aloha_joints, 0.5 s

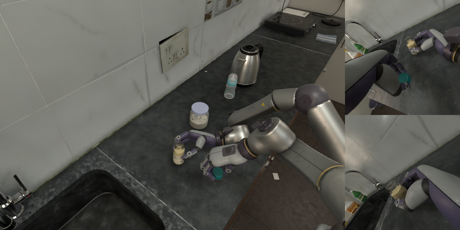R joints 23 43 95 107 49 -72, 631 -209 922, 35 91 -21, 94 -35 0, 35, tips 17 25 137, 25 76 138, 5 76 138, -14 74 134. L joints -57 51 89 -55 62 107, 468 -171 959, -1 1 -100, -94 -34 1, 30, tips 17 -28 136, 25 -74 138, 6 -75 138, -13 -69 134. Camera 413 276 1618, 33 -65 -69, -89 -46 0
[-0.999, 0.892, 1.556, -0.960, 1.087, 1.874, 0.28, 0.017, -0.028, 0.136, 0.025, -0.074, 0.138, 0.006, -0.075, 0.138, -0.013, -0.069, 0.134, 0.400, 0.745, 1.654, 1.868, 0.858, -1.260, 0.33, 0.017, 0.025, 0.137, 0.025, 0.076, 0.138, 0.005, 0.076, 0.138, -0.014, 0.074, 0.134]

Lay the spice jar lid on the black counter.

[-0.948, 0.937, 1.776, -1.189, 0.872, 2.080, 0.14, 0.020, -0.064, 0.122, 0.023, -0.051, 0.130, 0.005, -0.060, 0.132, -0.014, -0.069, 0.134, 0.417, 0.804, 1.621, 1.863, 0.878, -1.282, 0.19, 0.020, 0.067, 0.121, 0.023, 0.052, 0.130, 0.005, 0.061, 0.132, -0.014, 0.070, 0.133]
